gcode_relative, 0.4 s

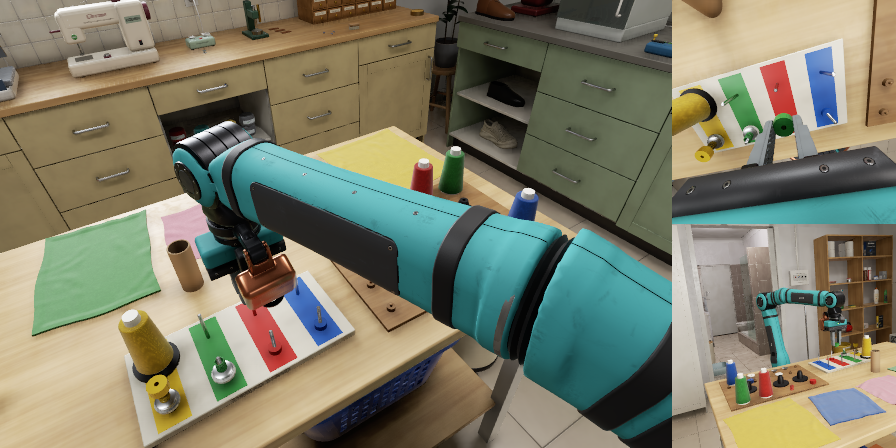R 473 20 116, 0 -1 -100, -26 -96 1, 25. Camera 68 211 579, 58 -53 -63, -71 -71 -6

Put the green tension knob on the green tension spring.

G91 G1 X-14.2 Y56.8 Z-8.6 A-0.2 B-0.2 C11.2 S15.7
